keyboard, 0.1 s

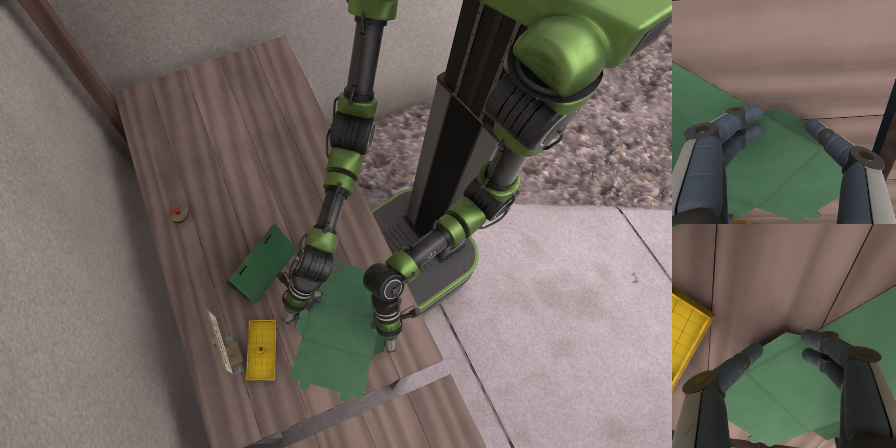R -132 1315 330, 2 100 0, 70 -2 72, 42, tips 0 -33 145, 12 27 146, -12 27 146. L 86 1314 268, -1 100 1, 21 2 -98, 46, tips 0 33 146, 12 -30 147, -12 -31 147. Base. Camera 2194, -3 91 41, 100 3 0

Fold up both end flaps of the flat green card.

R> d2 r3 s2 i1 q1 l1 L> a2 r3 i2 e1 j1 x16
